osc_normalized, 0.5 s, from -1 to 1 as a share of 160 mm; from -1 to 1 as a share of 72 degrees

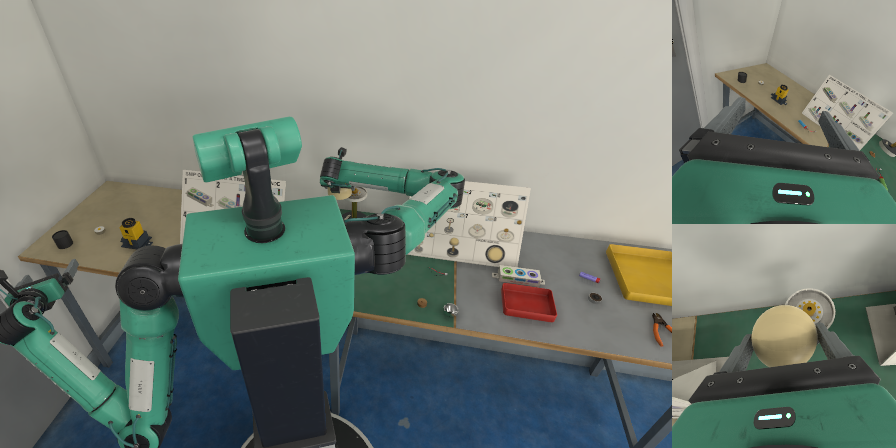R 695 -279 1056, 63 -24 -74, -35 -94 0, 90. L 293 562 1175, 98 5 -21, 9 -98 19, 110. Base. Camera -617 -19 1945, 77 -14 -62, -19 -98 -2

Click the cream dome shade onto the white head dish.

[0.188, -0.385, -0.083, 0.000, 0.000, 0.000, -0.46, -0.001, -0.003, 0.002, 0.000, 0.000, 0.000, -1.00, 0.000, 0.000, 0.000]
